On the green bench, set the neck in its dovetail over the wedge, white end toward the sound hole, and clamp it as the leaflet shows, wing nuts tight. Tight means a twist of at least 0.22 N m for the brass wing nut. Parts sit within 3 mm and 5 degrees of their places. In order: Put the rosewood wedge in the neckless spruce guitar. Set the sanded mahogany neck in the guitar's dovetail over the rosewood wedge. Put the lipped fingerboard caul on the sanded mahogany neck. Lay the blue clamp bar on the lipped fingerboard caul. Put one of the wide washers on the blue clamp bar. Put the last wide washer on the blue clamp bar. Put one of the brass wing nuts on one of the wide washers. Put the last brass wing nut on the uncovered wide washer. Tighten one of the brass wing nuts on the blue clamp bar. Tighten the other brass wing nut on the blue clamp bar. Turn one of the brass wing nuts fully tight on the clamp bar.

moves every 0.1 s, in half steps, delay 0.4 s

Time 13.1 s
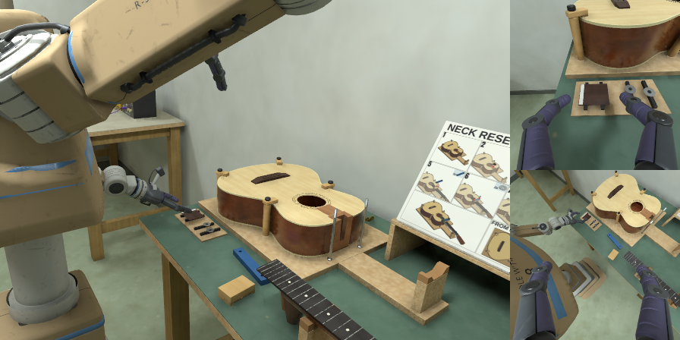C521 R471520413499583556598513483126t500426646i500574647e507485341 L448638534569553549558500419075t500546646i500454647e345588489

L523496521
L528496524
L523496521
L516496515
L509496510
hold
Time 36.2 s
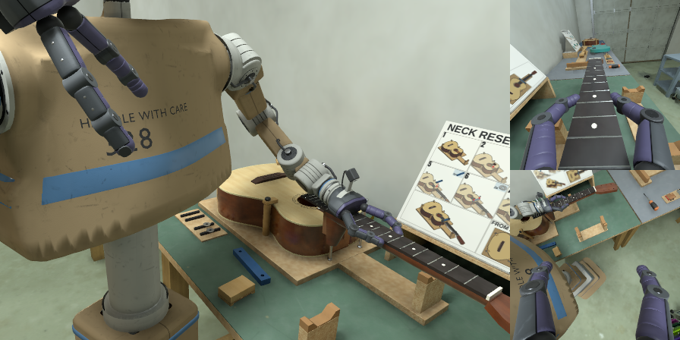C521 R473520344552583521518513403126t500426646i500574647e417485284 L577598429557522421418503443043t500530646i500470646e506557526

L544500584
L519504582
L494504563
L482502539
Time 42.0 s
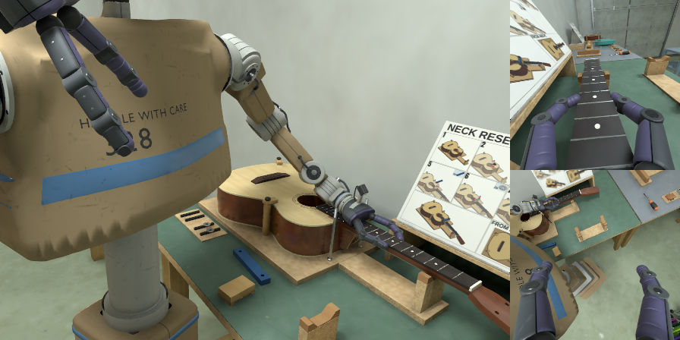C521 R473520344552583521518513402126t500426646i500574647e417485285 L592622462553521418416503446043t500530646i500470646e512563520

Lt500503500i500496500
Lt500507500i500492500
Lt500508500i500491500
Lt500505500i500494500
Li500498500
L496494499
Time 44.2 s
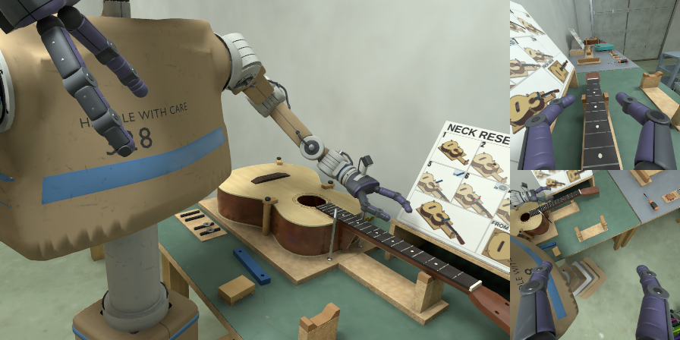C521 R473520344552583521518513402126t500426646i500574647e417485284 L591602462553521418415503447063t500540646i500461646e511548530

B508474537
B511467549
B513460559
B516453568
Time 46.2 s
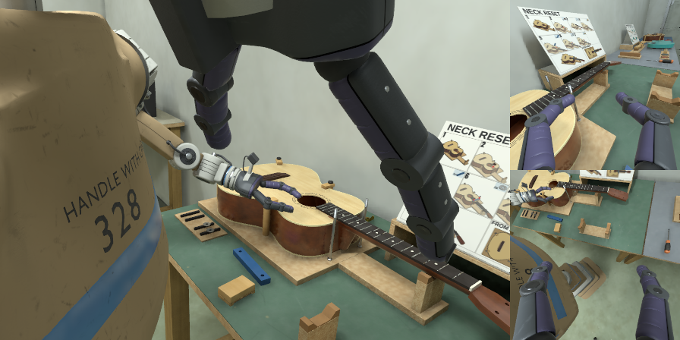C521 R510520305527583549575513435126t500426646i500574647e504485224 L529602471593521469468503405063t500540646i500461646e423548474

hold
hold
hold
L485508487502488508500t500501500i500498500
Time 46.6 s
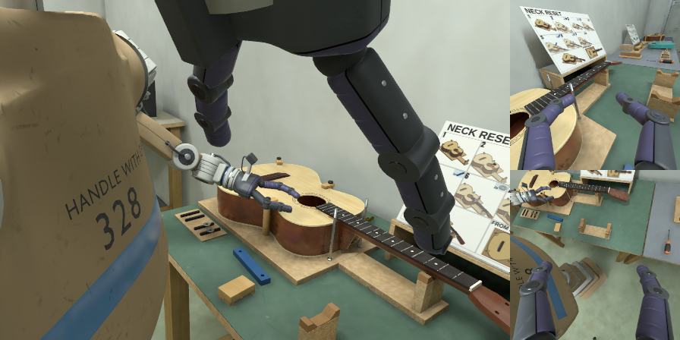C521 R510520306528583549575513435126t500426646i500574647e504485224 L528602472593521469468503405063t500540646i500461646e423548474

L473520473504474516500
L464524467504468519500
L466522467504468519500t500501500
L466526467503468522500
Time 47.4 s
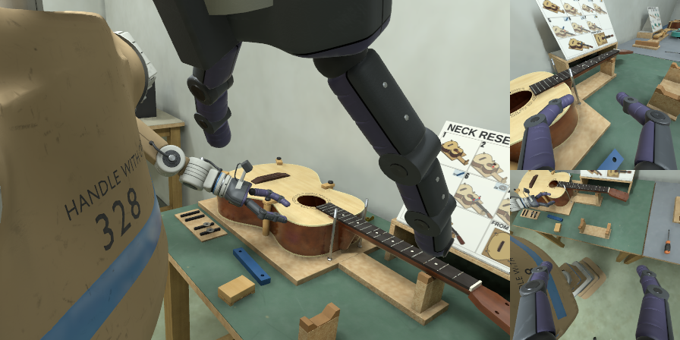C521 R510520305528583549575513435126t500426646i500574647e504485224 L522609466593535491490503401065t500541646i500459646e413547469

L468526468497468521500e483544455
L466528469495468522500
L467526471494468520500
L469526472492468518500
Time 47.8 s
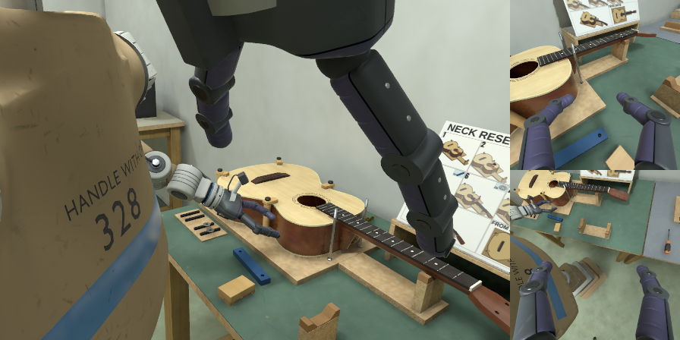C521 R510520305527583549575513435126t500426646i500574647e504485224 L515615460586550512513502401066t500542646i500459646e407553461

L470526470490466519500
L470528470490468519500
L469528470490468519500
L469528472488466517500
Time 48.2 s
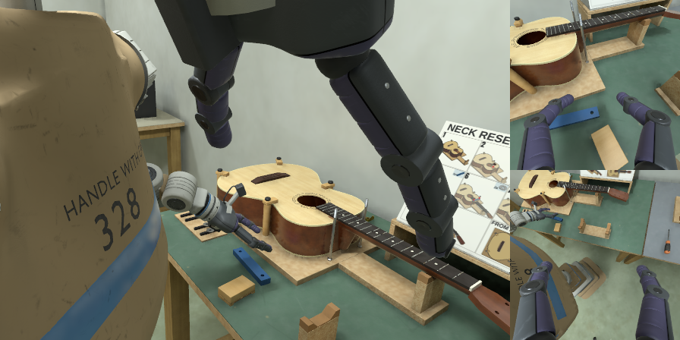C521 R510520305528583549575513435126t500426646i500574647e504485224 L508622454573562529536501407066t500542646i500459646e404565447

L469530472488466517500
L472530478489470515500
L475530481489476513500
L483526490494484508500
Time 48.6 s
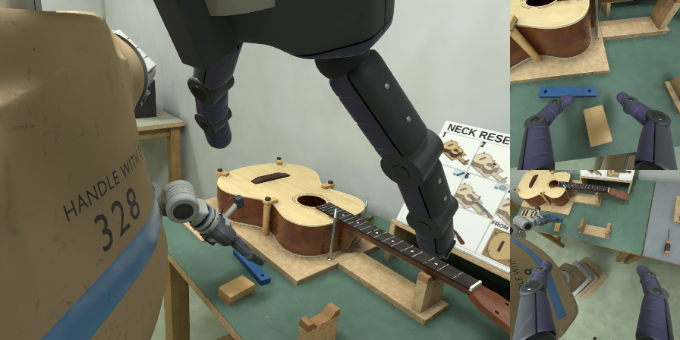C521 R510520305528583549575513435126t500426646i500574647e504485224 L502628448556573538556500417066t500542646i500459646e405577425

L491520498
L495512503500498502500
hold
hold
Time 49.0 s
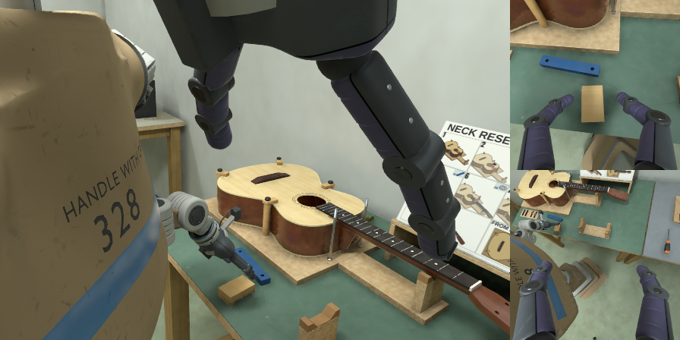C521 R510520305528583549575513435126t500426646i500574647e504485224 L497634443542582540570499429066t500542646i500459646e412582409

hold
hold
hold
L499498502
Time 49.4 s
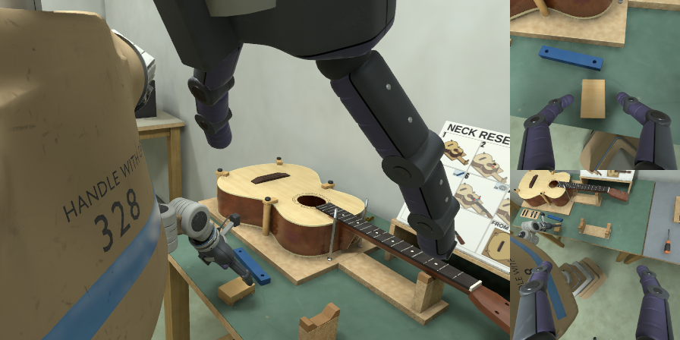C521 R510520305528583549575513435126t500426646i500574647e504485224 L496637443540582541572500430066t500542646i500459646e412583409

L499500506
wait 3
L497520507500504498500
L499544513500508498500
L496548511
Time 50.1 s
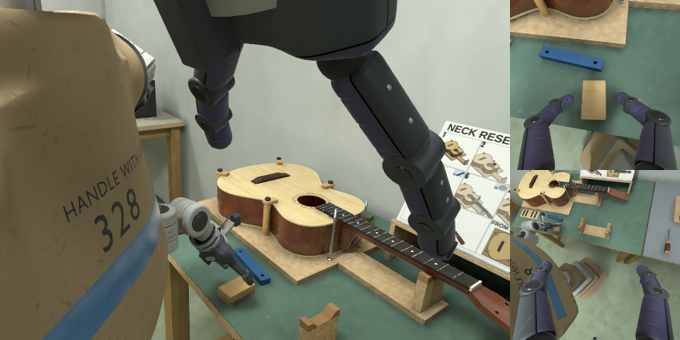C521 R510520305528583549575513435126t500426646i500574647e504485224 L496637444540582541572500430066t500542646i500459646e412583409

L497536505
L498524500
L498514499500502500500
L498506499
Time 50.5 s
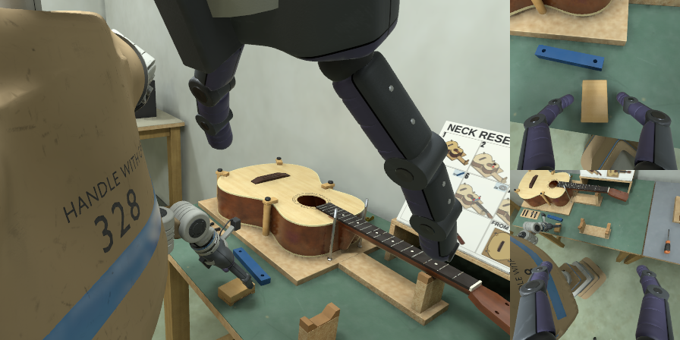C521 R510520305528583549575513435126t500426646i500574647e504485224 L497643446541582540570500428066t500542646i500459646e410581416

hold
hold
hold
L498498499
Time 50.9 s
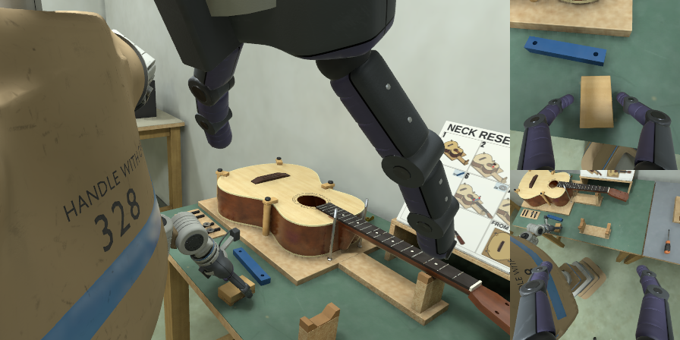C521 R510520305528583549575513435126t500426646i500574647e504485224 L496648446542582540569500428066t500542646i500459646e410581417

L497498497
L497498497
hold
hold
Lt500495500i500505500
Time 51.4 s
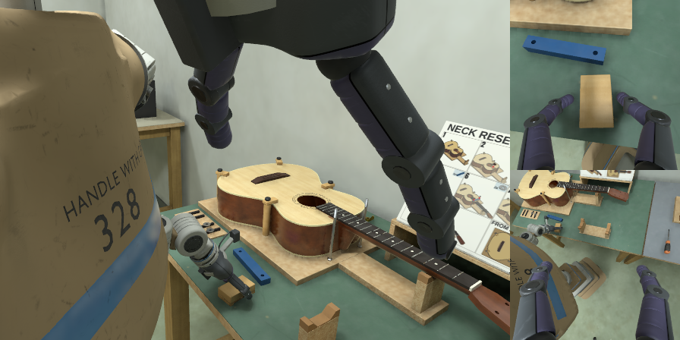C521 R510520305528583549575513435126t500426646i500574647e504485224 L496648446542582540569500427066t500542646i500459646e410581417

hold
Lt500495500i500505500
Lt500495500i500505500
Lt500495500i500505500
Lt500495500i500505500
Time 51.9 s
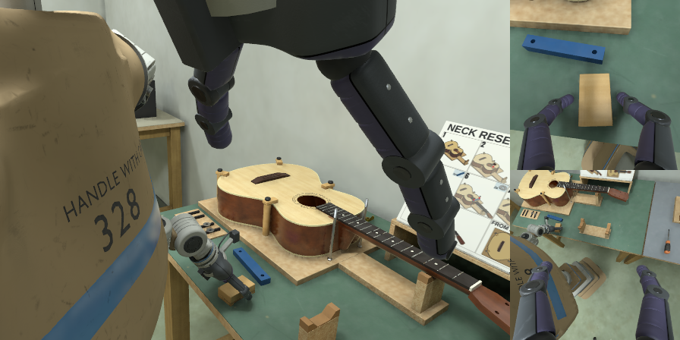C521 R510520305528583549575513435126t500426646i500574647e504485224 L496648445542582540569500427062t500540646i500461646e410581417

Lt500495500i500505500
Lt500495500i500505500
Lt500499500i500505500
Lt500493498i500511498
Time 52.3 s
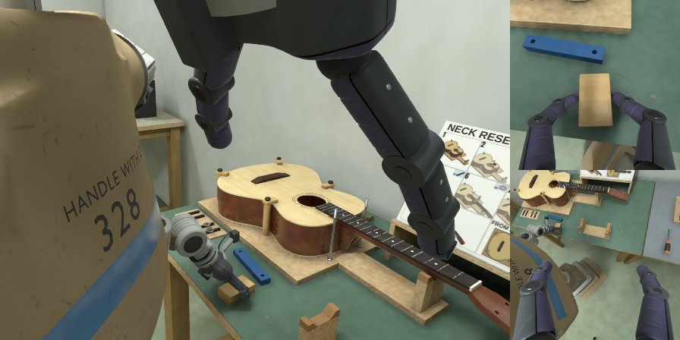C521 R510520305528583549575513435126t500426646i500574647e504485224 L496648445542582540569500427050t500533646i500467646e410581417

Lt500484495i500523493
Lt500477492i500532488
L498496500
L498490500t500477493i500532488e497498507
L498480500
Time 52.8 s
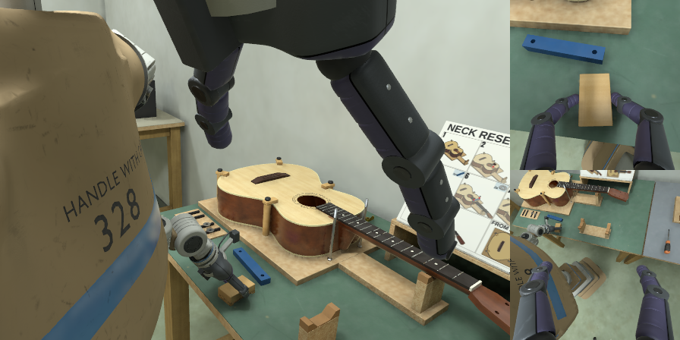C521 R510520305528583549575513435126t500426646i500574647e504485224 L496648445542582540569500427043t500530646i500470646e410581417

L498472500
L498466500
L498456500
L498452500
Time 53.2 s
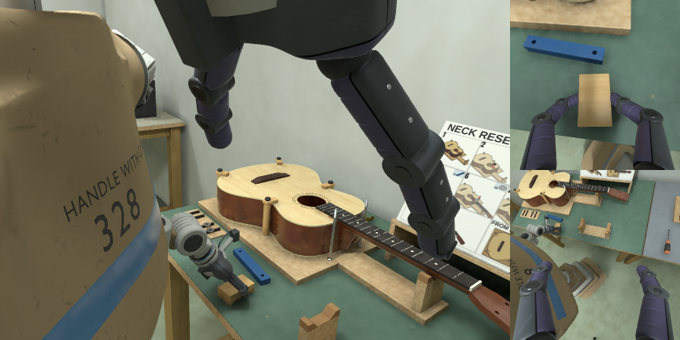C521 R510520305528583549575513435126t500426646i500574647e504485224 L496646445542582539569500427042t500529645i500471646e409581417

L498466500
hold
hold
hold
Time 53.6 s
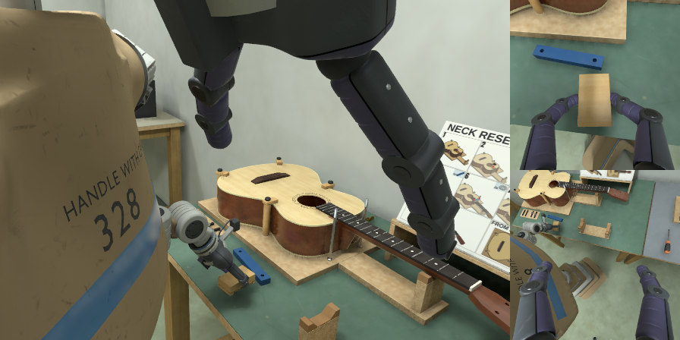C521 R510520305528583549575513435126t500426646i500574647e504485224 L496638445542582539569500427042t500529646i500471646e409581415

hold
Le500500508
Le503500530
Le506498552
Le511496563
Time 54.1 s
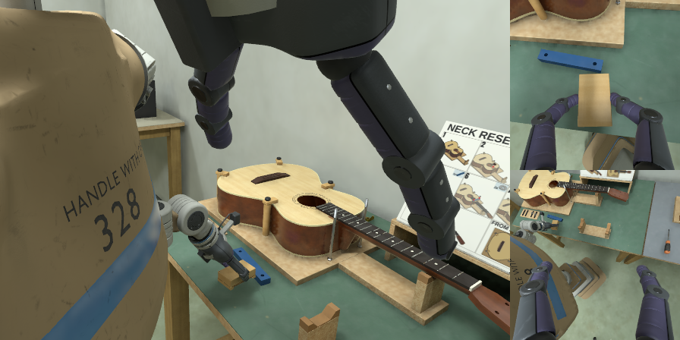C521 R510520305528583549575513435126t500426646i500574647e504485224 L496637445542582539569500427042t500529646i500471646e409581414

L501496504e516496562
L519482512e529508545
L543464525500502500500
L562450537501504498500
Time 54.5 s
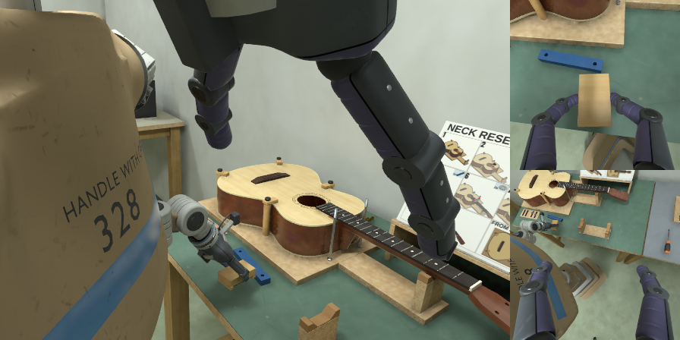C521 R510520305528583549575513435126t500426646i500574647e504485224 L496637445542582540569500427042t500529646i500471646e410581423

L573442543501504498500e586528525
L562448537e590524533
L545462527500502500500e577516530
L537472516500502498500e561492560
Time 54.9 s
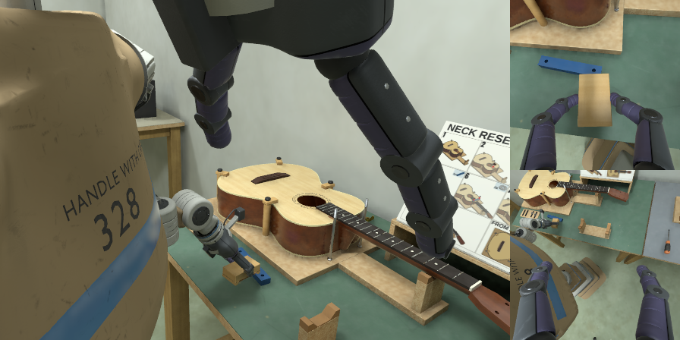C521 R510520305528583549575513435126t500426646i500574647e504485224 L502632448543582539568500427042t500529646i500471646e419583430

L531472518501502498500e554456619
L526472523e543452605
L540464532e533484537
L566446536500504500500e539514483
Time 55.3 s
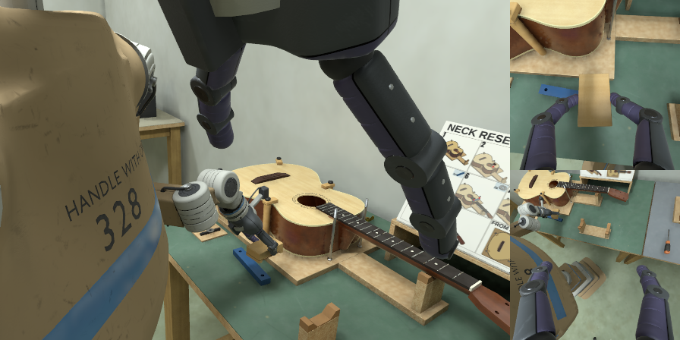C521 R510520305527583549575513435126t500426646i500574647e504485224 L514623455545581538566499425042t500529646i500470646e434586438

L577436542501504498500e559524470
L578434544501504498500
L578434546501504498500
L581436547501506496500
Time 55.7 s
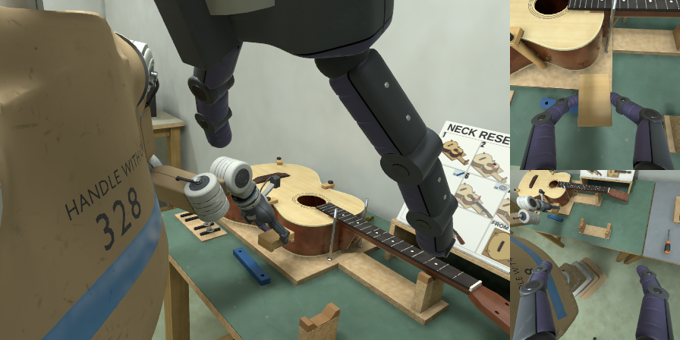C521 R510520305528583549575513435126t500426646i500574647e504485224 L523617461546580539566499425042t500529646i500471646e443581450

L585448550
L590464553503504495500
L593482555503504495500
L592498553503506495500
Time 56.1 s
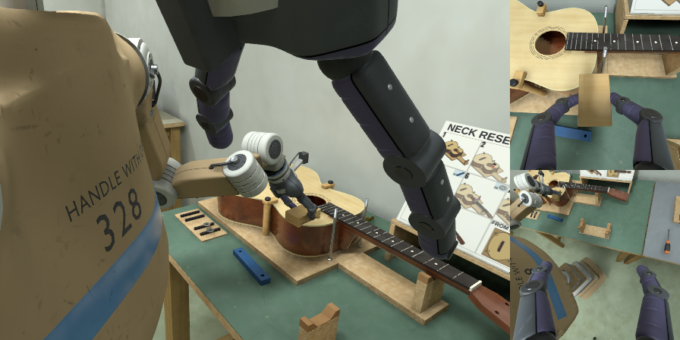C521 R510520305528583549575513435126t500426646i500574647e504485224 L540604470547579538563499423042t500529646i500471646e461583445

L580522545
L565546534503504497500
L539554520
L514548507
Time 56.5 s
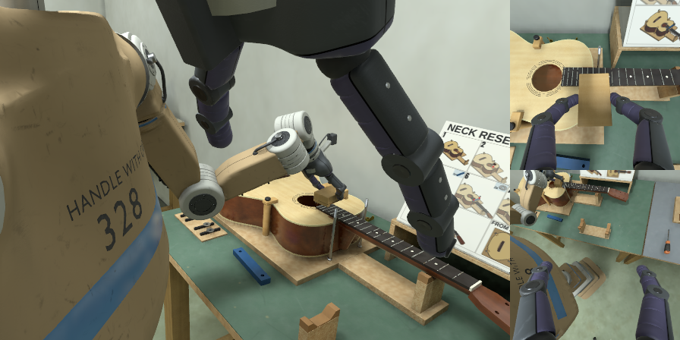C521 R510520305528583549575513435126t500426646i500574647e504485224 L559598482551578536560497420042t500529646i500471646e486579429

L497532503
L494522499
L496510501
hold
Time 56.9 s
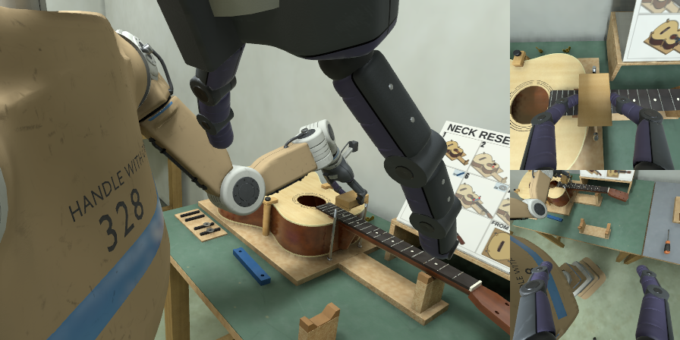C521 R510520305528583549575513435126t500426646i500574647e504485224 L572607488552578535558497419042t500529646i500471646e495574421

hold
hold
hold
hold
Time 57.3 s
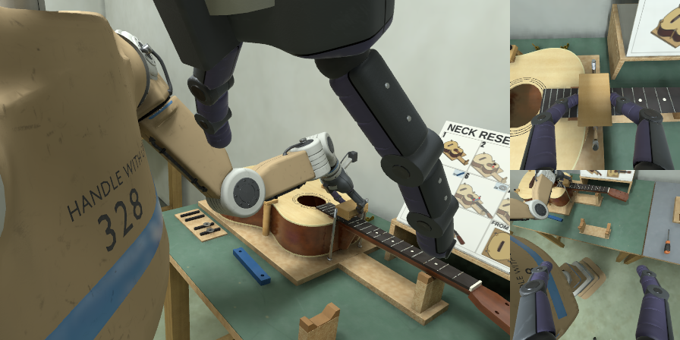C521 R510520305528583549575513435126t500426646i500574647e504485224 L572612488553577536558498419042t500529646i500470646e495574420

L496496499
hold
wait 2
L500506498498500509500
L500514498496500517500
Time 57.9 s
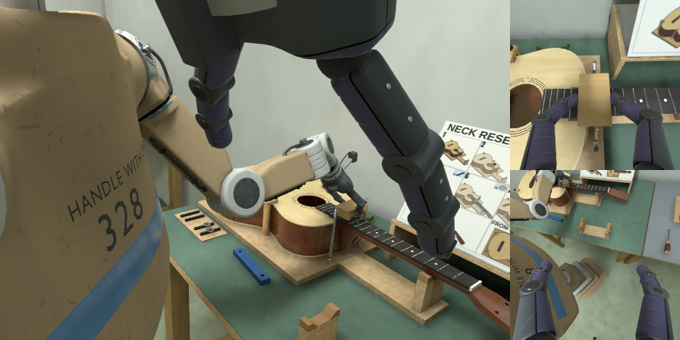C521 R510520305528583549575513435126t500426646i500574647e504485224 L571611488553577536558498419042t500529646i500471646e494575420

L498516500495500515500
L498514499
L498510499
L496506499
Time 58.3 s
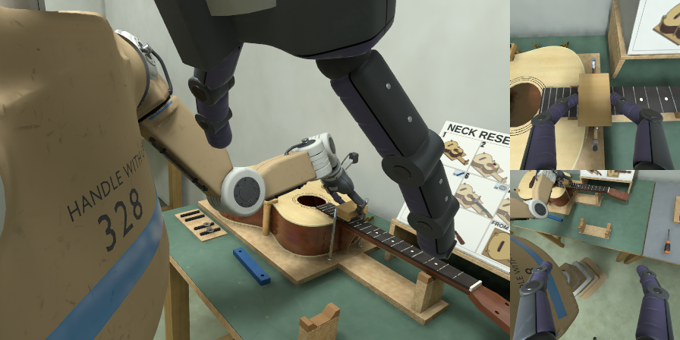C521 R510520305528583549575513435126t500426646i500574647e504485224 L572613487548580535558500419042t500529646i500471646e496573423

hold
hold
L498498499
hold
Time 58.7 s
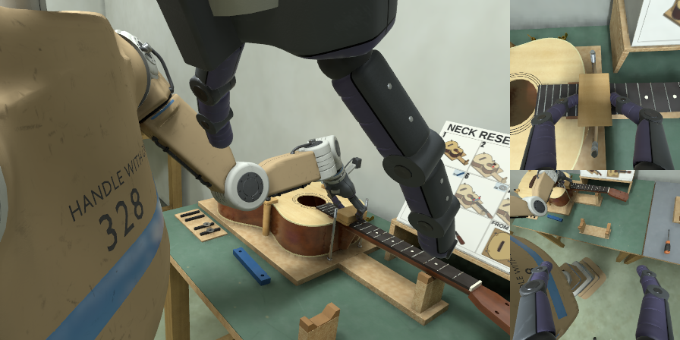C521 R510520305528583549575513435126t500426646i500574647e504485224 L572616488546582534559501419042t500529646i500471646e496572424

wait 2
Lt500489497i500518495
Lt500501500i500501500
Lt500502500i500498500
Lt500504500i500496500
Lt500506500i500493500
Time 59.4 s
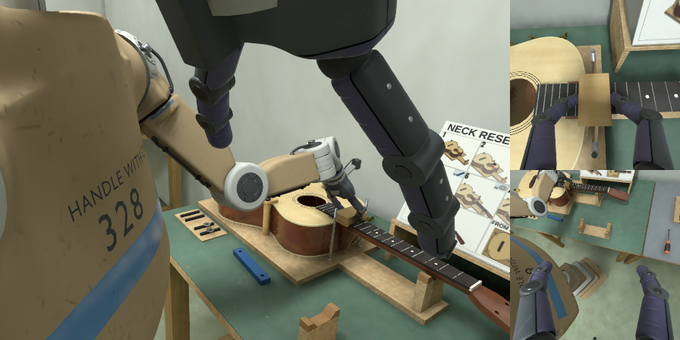C521 R510520305528583549575513435126t500426646i500574647e504485224 L571617487546582534558501419042t500529646i500470646e496572423

Lt500507500
Lt500504500i500496500
hold
L498494500
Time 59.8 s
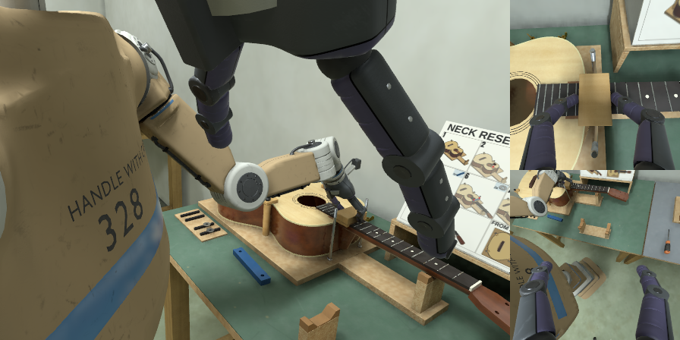C521 R510520305528583549575513435126t500426646i500574647e504485224 L571617487546582534558501419050t500533646i500467646e496572423

L498492500
L498480500
L498462499
L498452499
L496458501
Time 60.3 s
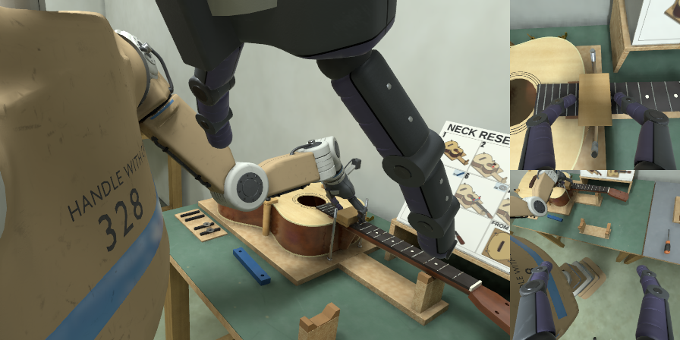C521 R510520305528583549575513435126t500426646i500574647e504485224 L572616487546582534558501419058t500537646i500463646e496572424

L496468501
L498476500
L498484500
hold
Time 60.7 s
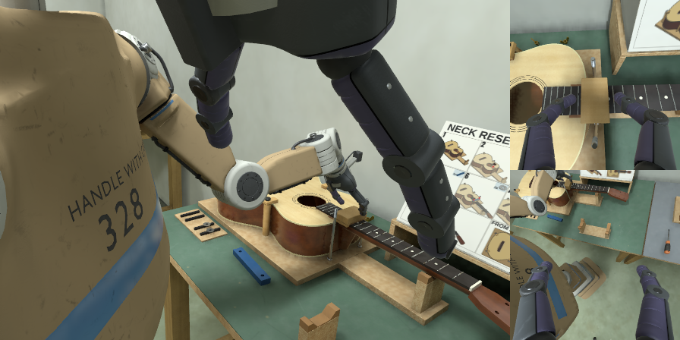C521 R510520305528583549575513435126t500426646i500574647e504485224 L572609487546582534558501419058t500537646i500463646e497571426

hold
L498496499
hold
Le489506513
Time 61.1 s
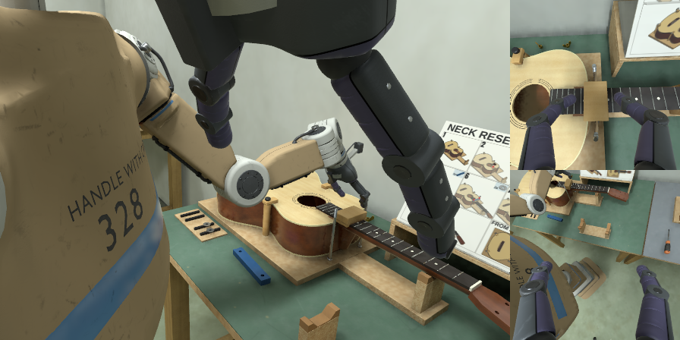C521 R510520305528583549575513435126t500426646i500574647e504485224 L571605488546582534558501419058t500537646i500463646e497571427

Le473516525
L496498501e466518532
Le468516532
Le472510531
Le476506528
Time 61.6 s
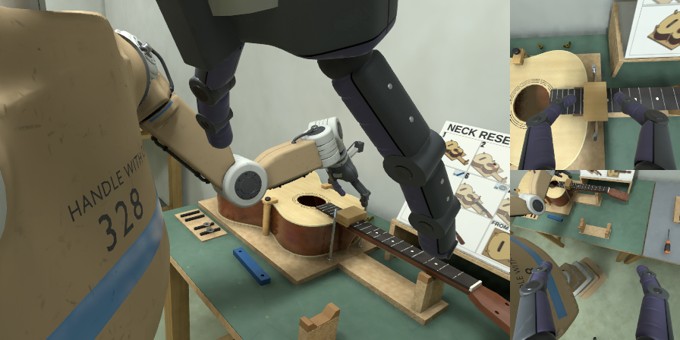C521 R510520305528583549575513435126t500426646i500574647e504485224 L572605487545582534559501419058t500537646i500463646e494572429

Le480500529
Le484498530
Le487492532
Le492488535
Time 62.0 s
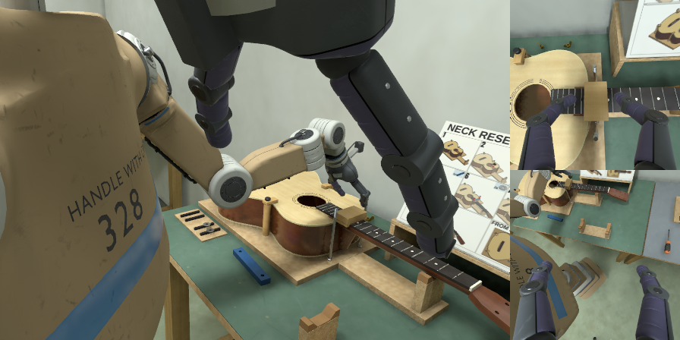C521 R510520305528583549575513435126t500426646i500574647e504485224 L571605488545582534559502419058t500537646i500463646e488575436

Le494482538
Le497476542
L498496499e500468543
L500496498e501464547
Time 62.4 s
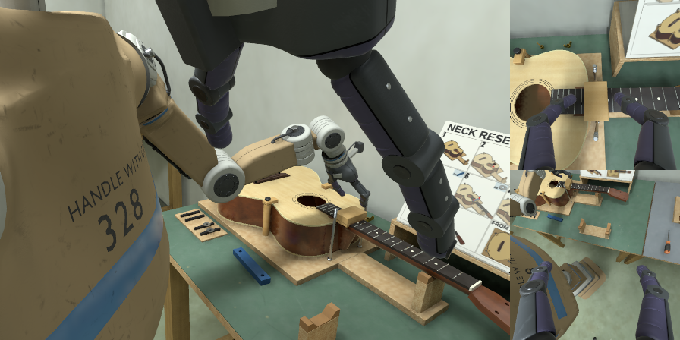C521 R510520305528583549575513435126t500426646i500574647e504485224 L571605488545582535559502419058t500537646i500463646e484574443

L487492497498508499500e495470542
L466486496498522500500e484488528
L450478495498534500500
L443480495498538500500
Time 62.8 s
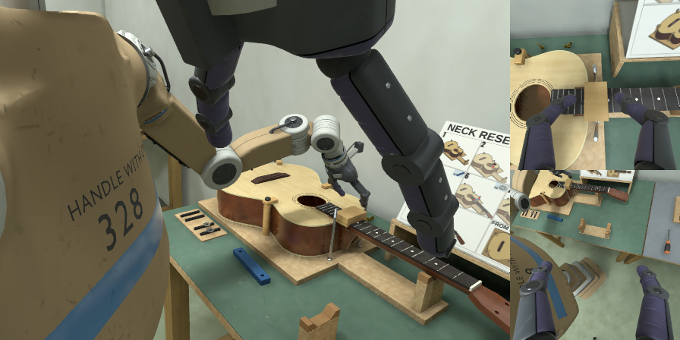C521 R510520305528583549575513435126t500426646i500574647e504485224 L572605487545582535559502419058t500537646i500463646e483569452

L443484493498540500500
L446488496500540498500e455480545
L443496495498540500500e429460574
L441506493497540503500e425460567
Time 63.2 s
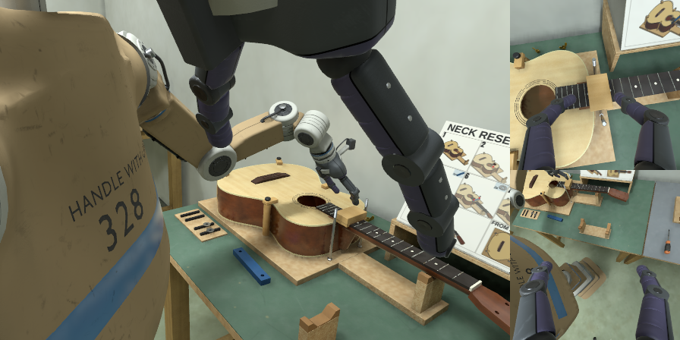C521 R510520305528583549575513435126t500426646i500574647e504485224 L563602487551582525542502409058t500537646i500463646e478569456

L440512491497540503500e435470546
L444512490498540500500e440476532
L444514490498540499500e441476528
L445514492498540499500e446474525
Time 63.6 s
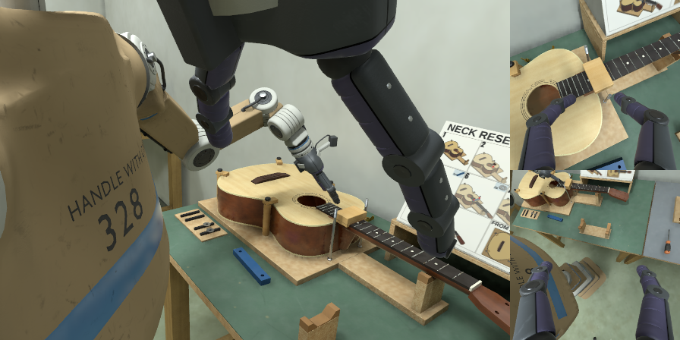C521 R510520305527583549575513435126t500426646i500574647e504485224 L552602485556582511516502401058t500537646i500463646e465564466

L443516495498540500500e454470523
L445516494500540500500e460466522
L445516492500538500500e466466520
L445516492498538500500e472464519
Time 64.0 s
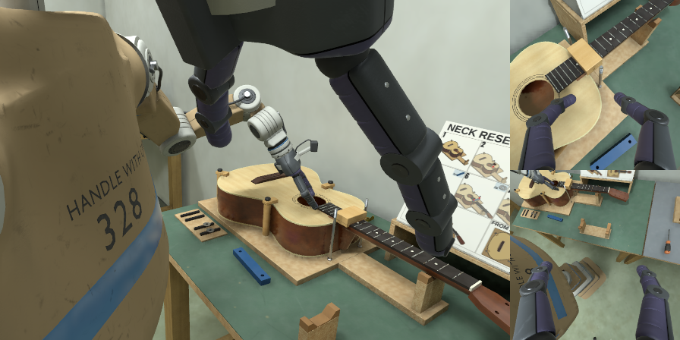C521 R510520305527583549575513435126t500426646i500574647e504485224 L541606483557582494488501401058t500537646i500463646e452559472

L445518492498540500500e480460519
L447518492500538500500e488460517
L447522492500538500500e493460516
L445526492498538500500e501464514
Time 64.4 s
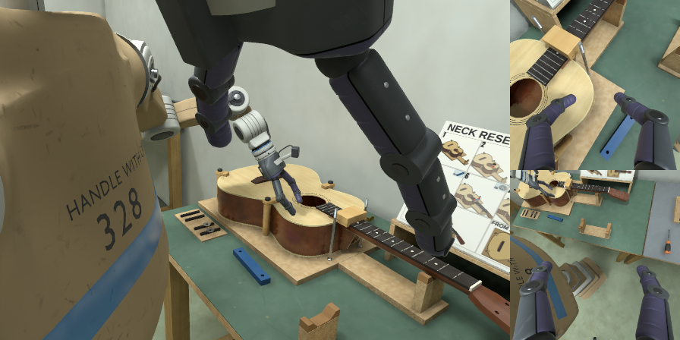C521 R510520305527583549575513435126t500426646i500574647e504485224 L530610482553582478461501408058t500537646i500463646e444552476

L445534492498538500500
L444546490498538500500
L447558492500538500500
L447570492500538500500
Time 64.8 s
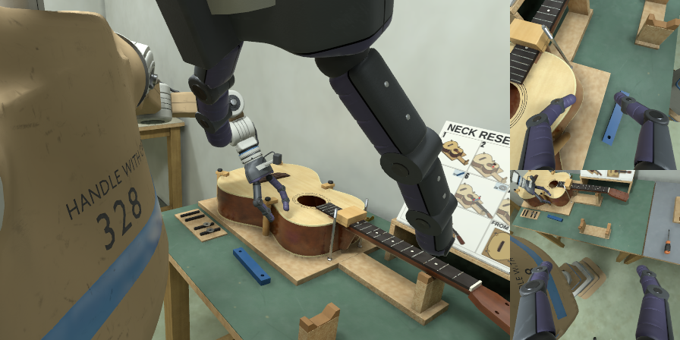C521 R510520305528583549575513435126t500426646i500574647e504485224 L519616480545582464437500422058t500537646i500463646e442544480

L455568492500532500500
L466556494500524500500
L478538495502514501500
L489524496
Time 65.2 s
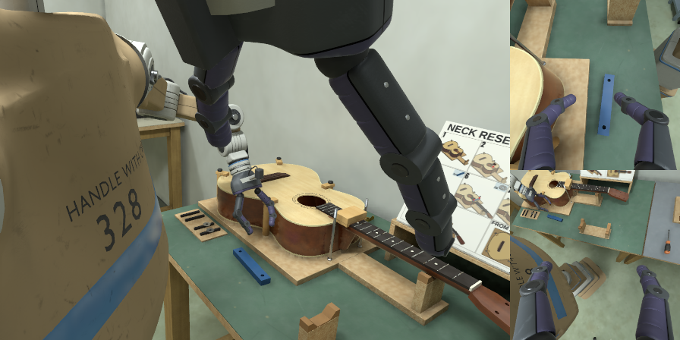C521 R510520305528583549575513435126t500426646i500574647e504485224 L508628479534581453419500442058t500537646i500463646e449545480

L495514497
hold
Le500494502
hold
